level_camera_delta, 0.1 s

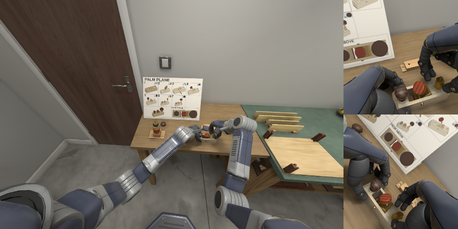R 255 566 425, 0 100 0, -29 0 96, 23, tips 15 27 124, 24 64 125, 6 65 126, -10 40 65, -21 39 60. L 177 598 430, 53 85 -1, -3 1 -100, 32, tips 15 -23 124, 24 -69 125, 7 -70 125, -10 -43 56, -22 -42 51. Base. Head 6 43. Camera 625, 0 68 73, 100 0 0

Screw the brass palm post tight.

R501500499501459500499t500502501i500500500m500500500r500500500l500500499 L499503500500500500485t503467488i498517495m499516494r500500500l500500500 B500500500 E500500
